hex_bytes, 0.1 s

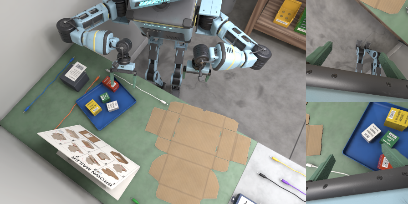R -213 1104 601, -12 77 -62, -98 -1 18, 110. L 177 1103 631, -1 100 -1, -98 0 18, 110. Base. Camera 1232, -4 91 41, 100 5 0

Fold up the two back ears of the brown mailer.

80080080080080080000080580180180080080000082D8A67EB
